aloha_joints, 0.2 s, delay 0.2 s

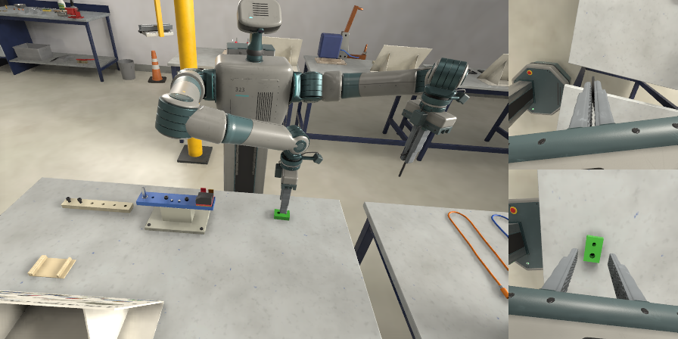R joints 100 4 -104 108 -84 74 23, 464 88 65, 0 0 -100, 98 -19 0, 56. L joints 122 69 -99 108 107 -106 -36, 498 451 279, 0 0 -100, 97 25 0, 5. Torso joints 680. Base. Camera 1150 -128 724, -80 12 -59, 10 99 6
[2.131, 1.212, -1.734, 1.880, 1.867, -1.850, -0.628, 0.04, 1.749, 0.072, -1.817, 1.884, -1.471, 1.297, 0.397, 0.44, 0.680, 0.000, 0.000, 0.000]

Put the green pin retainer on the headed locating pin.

[2.131, 1.212, -1.734, 1.879, 1.867, -1.850, -0.628, 0.00, 1.697, 0.061, -1.860, 1.873, -1.533, 1.266, 0.417, 0.44, 0.680, 0.000, 0.000, 0.000]
